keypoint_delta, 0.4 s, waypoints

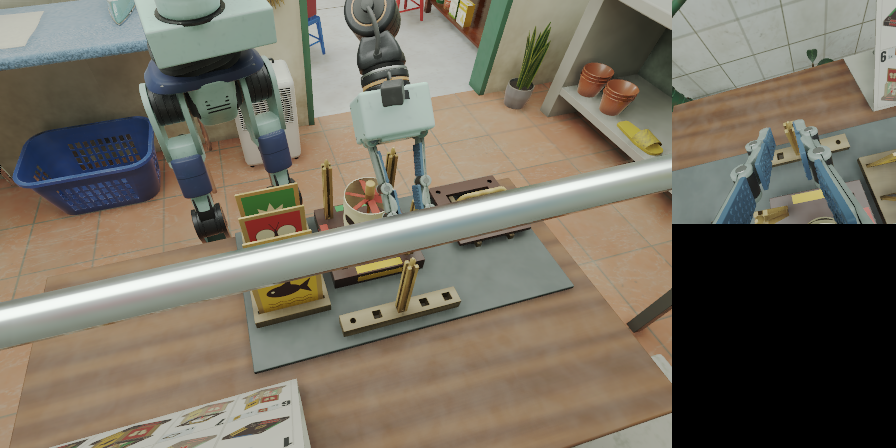R 99 425 344, 19 71 -68, -96 0 -26, 26. Camera 1434, -1 77 63, 100 1 0

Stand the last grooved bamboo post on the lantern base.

R499547477498498498507498500
